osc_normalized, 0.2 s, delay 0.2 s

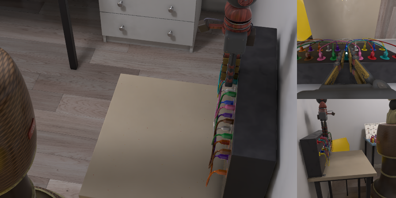R 752 96 1023, 2 0 -100, 9 100 0, 12. Camera 603 -798 1878, -5 68 -73, 100 7 -1

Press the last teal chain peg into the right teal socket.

[0.000, 0.000, 0.000, 0.000, 0.000, 0.000, 0.63]
